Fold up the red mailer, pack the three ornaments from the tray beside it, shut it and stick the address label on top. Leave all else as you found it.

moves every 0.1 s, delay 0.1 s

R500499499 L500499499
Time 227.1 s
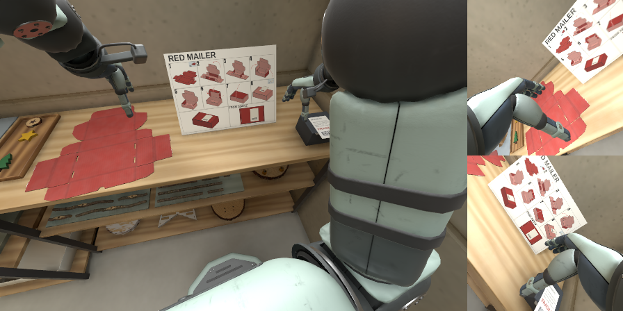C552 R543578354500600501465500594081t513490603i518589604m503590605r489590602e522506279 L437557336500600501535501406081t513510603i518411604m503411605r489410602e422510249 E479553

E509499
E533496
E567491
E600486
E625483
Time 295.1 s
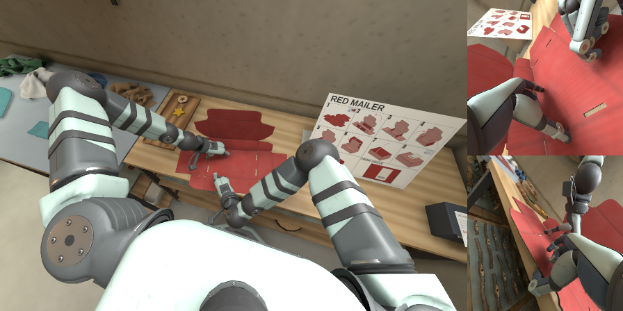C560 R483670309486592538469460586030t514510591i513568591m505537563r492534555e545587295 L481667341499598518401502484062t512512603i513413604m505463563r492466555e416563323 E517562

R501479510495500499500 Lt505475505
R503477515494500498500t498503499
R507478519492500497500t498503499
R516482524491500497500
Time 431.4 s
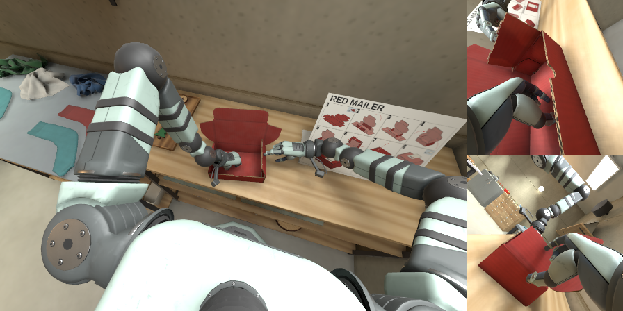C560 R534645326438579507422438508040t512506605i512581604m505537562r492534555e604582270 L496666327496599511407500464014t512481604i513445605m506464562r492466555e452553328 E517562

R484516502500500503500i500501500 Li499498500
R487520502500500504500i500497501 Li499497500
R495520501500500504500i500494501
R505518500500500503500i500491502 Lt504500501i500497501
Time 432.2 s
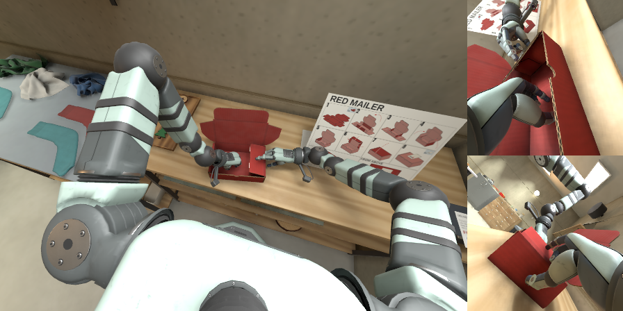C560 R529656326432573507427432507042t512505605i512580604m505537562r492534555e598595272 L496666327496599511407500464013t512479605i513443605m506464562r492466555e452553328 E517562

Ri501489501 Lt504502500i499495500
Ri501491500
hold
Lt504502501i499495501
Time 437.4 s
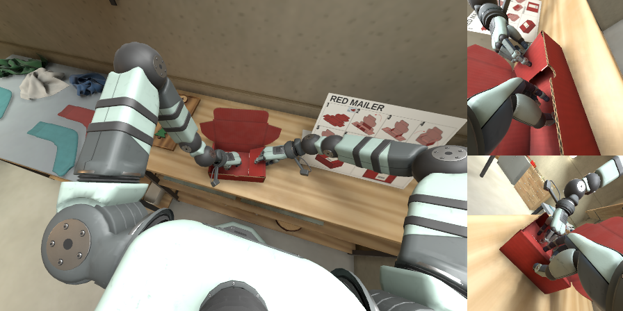C560 R529657326475597503404475510014t512528604i514572605m505537561r492534554e595571280 L496666327496599511407501464016t512481604i513442605m506464562r492466555e452553328 E517562

Lt503500501
R499501501
Lt503499501
hold
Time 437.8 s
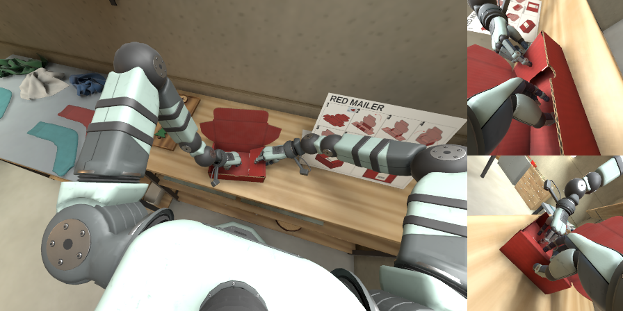C560 R529658326475597502404475510014t512527604i514572605m505537561r492534554e594571281 L496666327496599511407500464016t512481605i513442605m506464562r492466555e452553328 E517562

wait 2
Rt500506499i500495500m500500499r500500499 Li501502500
Lt503499500
hold
Li500502500
R499502501500500498500
R498504501500500493500
R497506501500500489500
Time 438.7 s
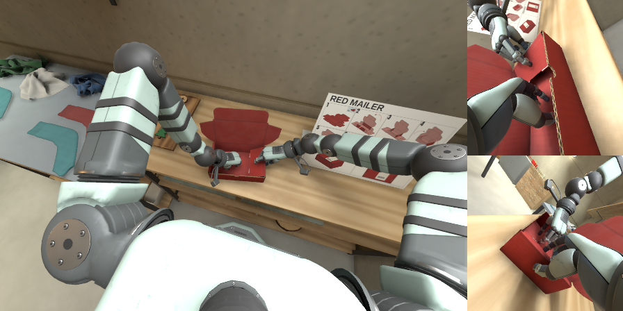C560 R529658326477597502403477510014t512528604i514572605m505537560r492534553e594571281 L496666327496599511407501464015t512481605i513442605m506464562r492466555e452553328 E518562

R497507501499500487500
R497507501499500488500
R498506501499500492500 Lt503498500
hold
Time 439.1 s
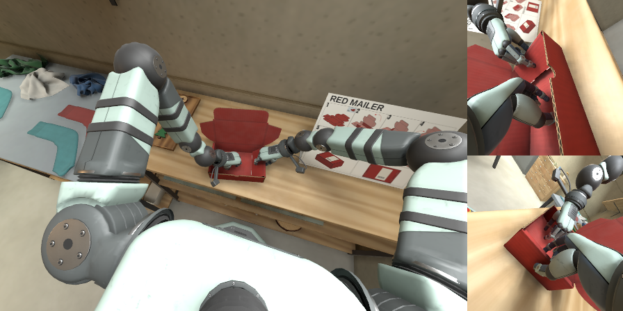C560 R529659327493600501401493510012t512529604i514569605m505537558r492534553e589566285 L496666327496599511407501464015t512480605i512442605m506464562r492466555e452554328 E517562

Rt499505498
hold
hold
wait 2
R500502500500500504500
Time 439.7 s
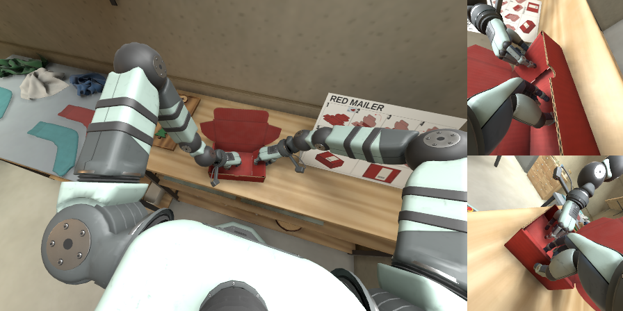C560 R529659327494600501401494510012t512529603i514569605m505537557r492534553e588565285 L496666327497599511407501464015t512480604i512442605m506464562r492466555e452554328 E517562

R500499500500500509500
R501497500501500512500t499507498i501495500 Lt503498500
R501496501501500512500
Li501501500
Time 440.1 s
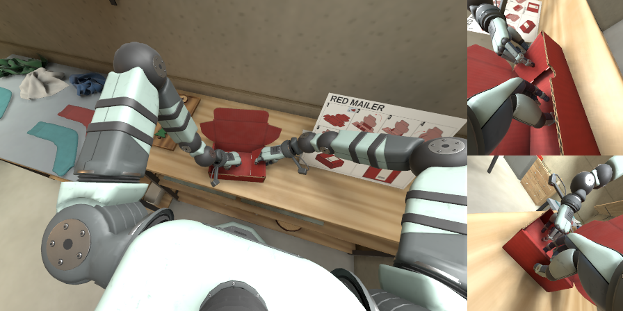C560 R529658326482598502402482510012t511528603i514569605m505537559r492534553e592568283 L496666327497599511407501464016t512481604i512442605m506464562r492466555e452553328 E518562

R499498501501500503500t500509498i500494500m500500499 Lt503497500
hold
R499499500500500500500t500511497i500493499r500501499
Rt500513496i500491499
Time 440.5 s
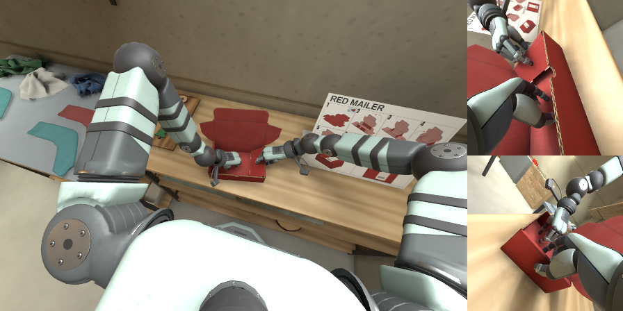C560 R529658326477597503403477510011t511529604i514568606m505537559r492534553e594570281 L496666327497599511407501464015t513480604i513441605m506464562r492466555e452553328 E518562

Rt500514496i500490499
Rt501515495i501490499
Rt501516494i501489498m500500499
Rt502517493i501488498r500500499 Li500501500
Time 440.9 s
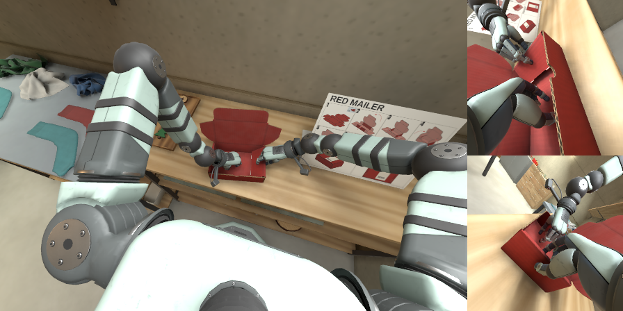C560 R529658326478597502403477510008t511531604i514565605m505537559r492535552e594570281 L496666327496599511407501464016t513480604i513441605m506464562r492466555e452553328 E517562

Rt501518493 Lt503496500
Rt502519493i501488498
Rt502519492i501487498m500500499
Rt502520491i501486497
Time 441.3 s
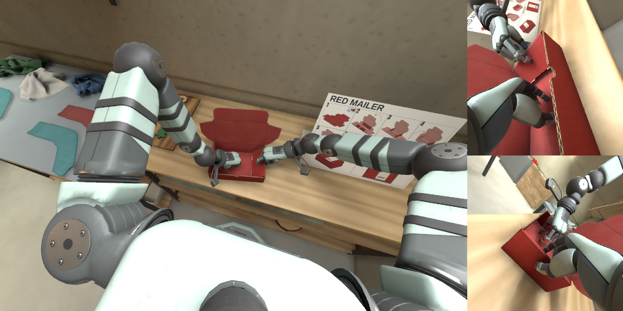C560 R530658326478597502403478510006t511532604i515563605m505537558r492535551e594570281 L496666327496599511407500464015t513480604i513441605m506464562r492466555e452553328 E517562

Rt502521491i500486497r500500499
Rt502522490i500485497 Lt503496500
Rt503522489i501485496m500500499
Rt503523489i501485496
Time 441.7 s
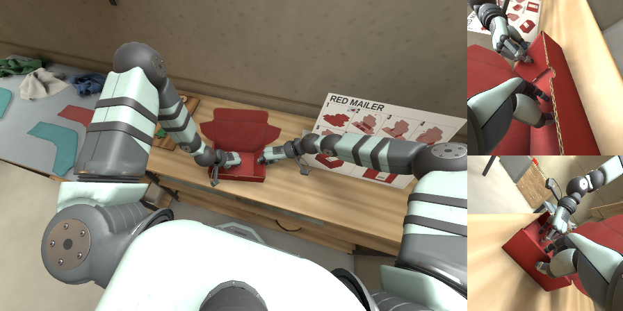C560 R530658326478597502403478510003t511533603i514560605m505537557r492535550e594570281 L496666327496599511407500464015t513480605i513441605m506464562r492466555e452553328 E517562

Rt503524488i501485496
Rt503524488i501485496r500500499
Rt503525487i501485496m500500499
Rt504526486i502484495
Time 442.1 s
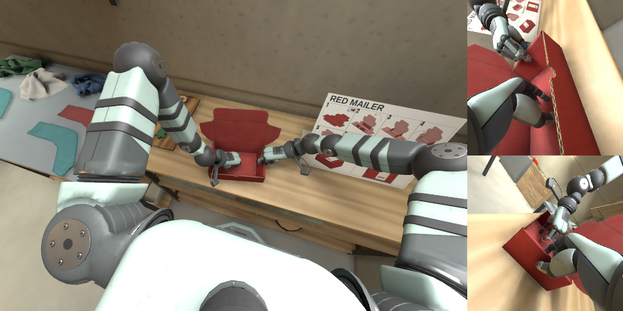C560 R530658326478598502403478510000t511534603i514557605m505537556r492535549e593570281 L496666327496599511407500464015t512480605i513441605m506464562r492466555e452553328 E517562

R496499501500500502500t504527485r500501499
R496501501500500505500i502482494
R496501500501499506500t504528484i501481493
R496501500t505528483i501480492m500501499
Rt505529483i502479492 Lt503495500
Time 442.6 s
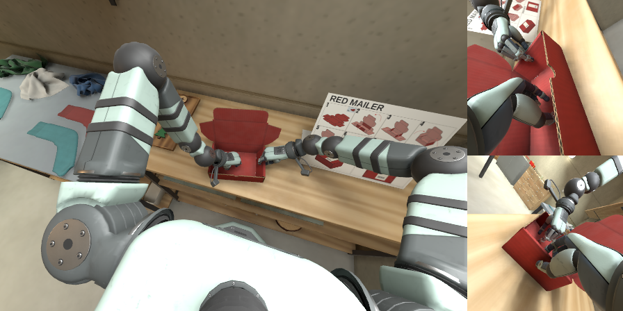C560 R530658326473596503404473510000t511535603i515558605m505537555r492536549e595572280 L496666327496599511407500464015t512480605i513441605m506464562r492466555e452553328 E518562

Rt505529482i502477491
hold
Rt506530481i503475490m500500499r500500499
R495500502500500500500t507531480i505474489
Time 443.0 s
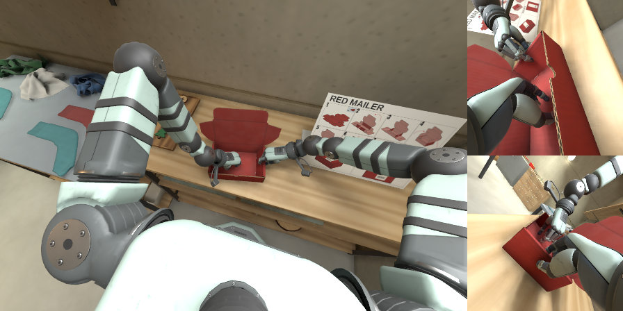C560 R530658326473596503404472510000t510535602i512558604m505538554r492536548e595573280 L496666327496599511407500464015t512480605i512441605m506464562r492466555e452553328 E518562

hold
Rt505532479i501473488
hold
Lt503496499i501502500
